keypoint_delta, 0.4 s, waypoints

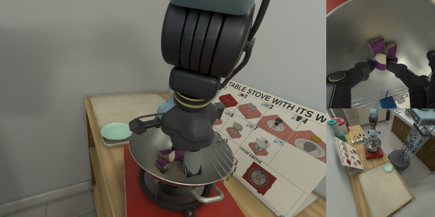R 69 252 317, 8 92 38, -28 -35 89, 19, tips 0 -23 176, 30 101 173, 0 20 178, -30 101 174. Base. Camera 415, 5 41 91, 99 -12 0

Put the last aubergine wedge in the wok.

R500500500501501496499498504t500499500i500500500m500501500r500500500 B500500500
